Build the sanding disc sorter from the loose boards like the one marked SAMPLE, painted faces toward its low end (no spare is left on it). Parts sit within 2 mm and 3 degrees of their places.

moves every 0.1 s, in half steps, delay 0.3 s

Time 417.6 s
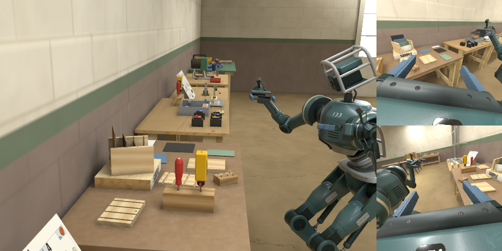C515 R602602784497507400400495503110e654654845 L640604650422506562562524575110e705672616

hold
B501501496
B503504484
B505508468
B508512453
B511515442
B513517433
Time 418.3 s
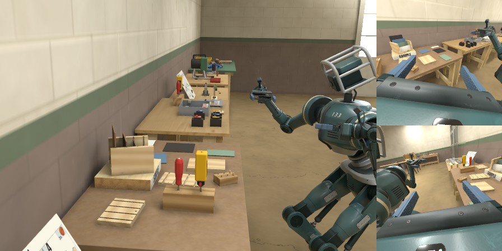C515 R603602785495507400400495505110e656654845 L639604650423506564563524574110e703672615

B513518429
B513518429
B512517433
B511514440
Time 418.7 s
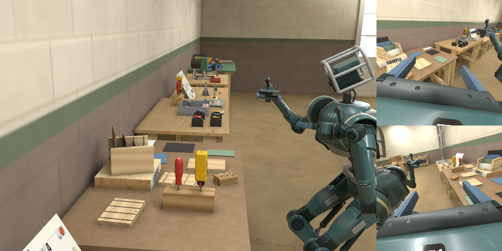C515 R612602795476507403403495524110e673654844 L621604656437506577576524561110e681672610

B509512450
B506509464
B503505480
hold
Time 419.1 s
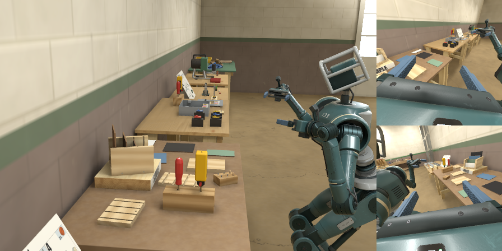C515 R623602803458507410409495542110e693654840 L605604665453506588586524545110e654672608

hold
hold
hold
hold
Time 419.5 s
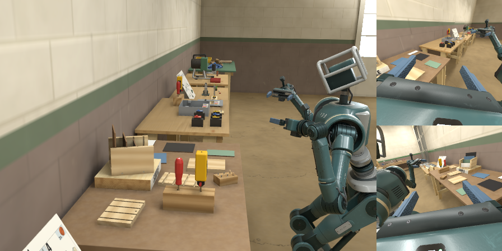C515 R626602805453506412412495547110e700654837 L602604668457506590588524540110e645672609

R496502507501506496460 L489510497499508496460
R490506518506516489460 L475520492499516490460
R479510535511530480460 L453538482497528483460
R472514551515544473460 L435554475493538479460
R468516561515552470460 L422564471489540477460
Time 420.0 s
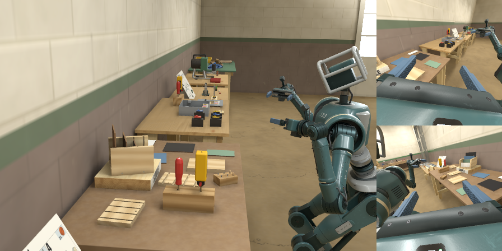C515 R626602806452507413412496548109e700653837 L601604668459507591589523539104e645672609

R468518567517558469460 L415568466483534477460
R468516569515560470463 L411570465477522480460
R471516572514562472500 L408570462470510485460
R472516571513562476500 L405572462465494487468e456448487
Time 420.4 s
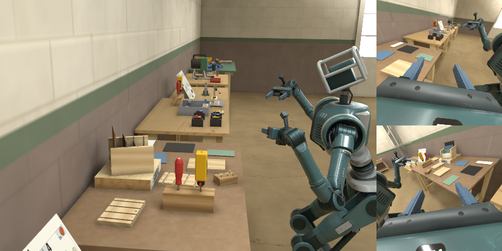C515 R621605816432525431430505571072e705647840 L588615663485516597598511514068e640667606

R473514572513562479500 L401574461459482490500
R475512571511562483500 L404574464459474493500
R479510567511558486500 L412570469459470496500
R486508551510546490500 L433566487469474497500
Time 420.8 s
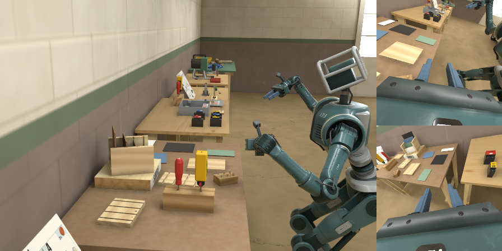C515 R614608831417546469469507595036e709640842 L568629656497536593600500503032e630655602

R490506533506530494500 L458560506482482499500
R496504516503514497500 L477544514
L490526513
L497512508
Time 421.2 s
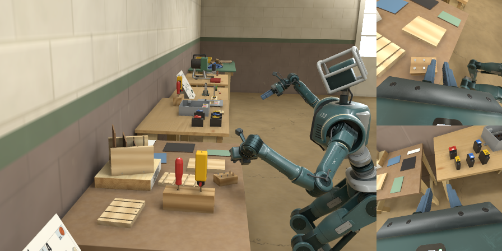C515 R610610844418556507509501600035e709632844 L551644651484560579598499520018e625649602

R500500500500500500500
hold
hold
L500508506
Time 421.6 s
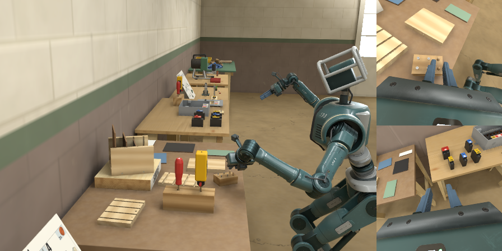C515 R610611846419557513515500599035e709630844 L548651654481562576597500524018e625651603

L501516510
L504526510497500500500
L504530507
L501526504
L500518500
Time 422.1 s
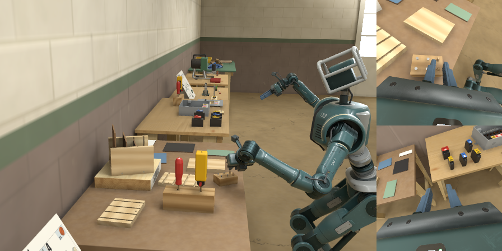C515 R610611846419557513515500599035e709630844 L548653655481562576597500524018e625652604

L500510500
hold
L500500500
hold
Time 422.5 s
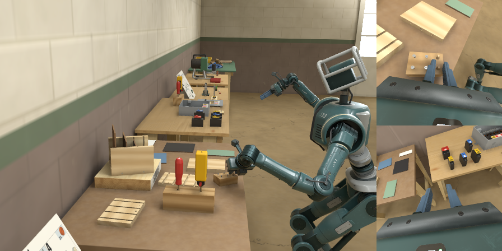C515 R610611846419557513515500599035e709630844 L548658656481563575597500524018e627654604

L500500500500500500482
hold
hold
hold
hold
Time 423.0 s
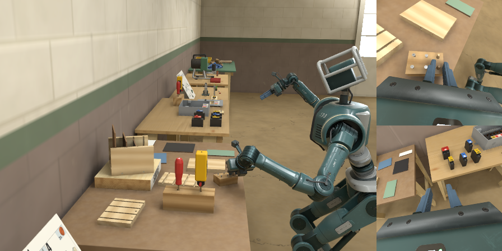C515 R610611846419557513515500599035e709630844 L548658656481563576597500524014e627654604

hold
L500494500
L500486500e496500504
L499470499
L493458499500496500500
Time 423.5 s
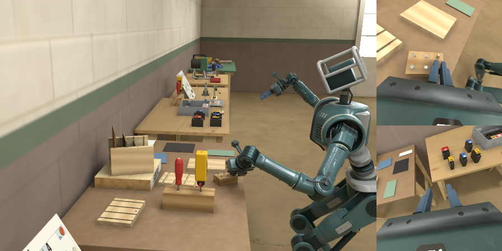C515 R610611846419557513515500599035e709630844 L548658656481563576597500524006e627654604

L476452493500486500500
L455458486500474500500
L426474478500460500500
L405490471500448500500
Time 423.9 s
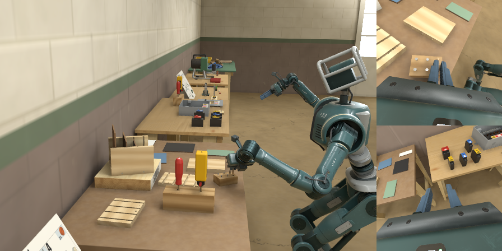C515 R610611846419557513515500599035e709630844 L547651655479563575596500526006e625653604

L395500466499442501500
L394502462499438501500e470496524
L394502462500438503500e466498531
L394504462499438501500e461492537
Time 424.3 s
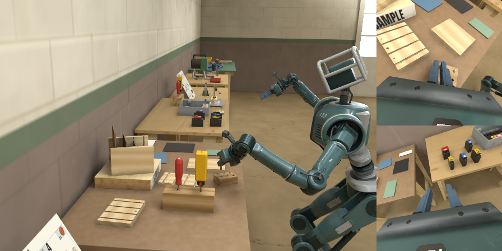C515 R610611846419557513515500599035e709630844 L531647651458563565584499555006e620649606

L399504462499440501500
L408504465500444503500
L431502473500458503500
L456502482499474501500
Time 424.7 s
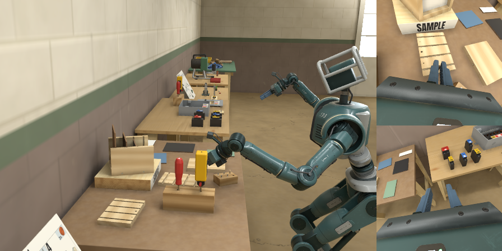C515 R610611846419557513515500599035e709630844 L508647643434563541553500585006e613647612

L479500490500486500500
hold
hold
hold
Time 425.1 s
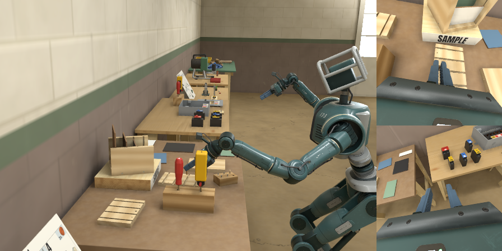C515 R610611846419557513515500599035e709630844 L495647638425562522528500596006e606644619

L493508501
L483516506
L470528510497500500500
L465534510
L470534507
